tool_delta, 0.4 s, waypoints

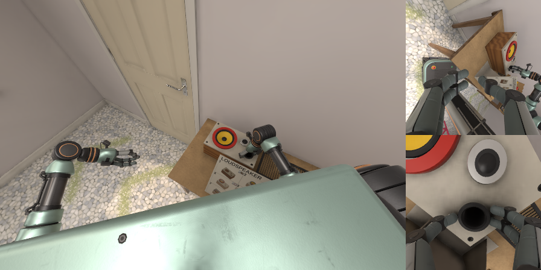R 265 732 307, 0 100 1, 94 -1 35, 54, tips 0 -36 137, 12 37 139, -12 34 139. L -325 613 234, 64 74 19, 68 -67 30, 17, tips 0 17 145, 12 -16 147, -12 -17 147. Base. Camera 1671, 0 86 51, 100 0 0

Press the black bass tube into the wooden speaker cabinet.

R500501504501500500511t500497500i500505501m500512503 L501501500500500500499t500500500i500500500m500500500 B500500500
